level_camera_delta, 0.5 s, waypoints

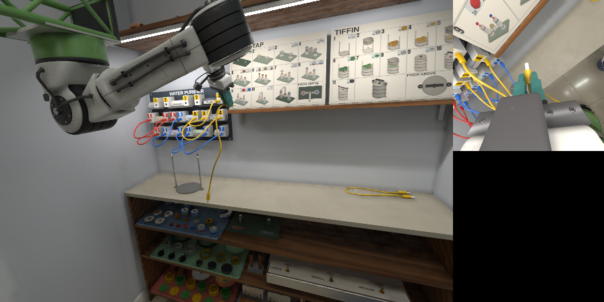R 5 27 876, 27 82 51, 62 26 -74, 14. Base. Camera 476, -2 26 97, 100 7 0

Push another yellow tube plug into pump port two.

R348461574513451507486 B500500500
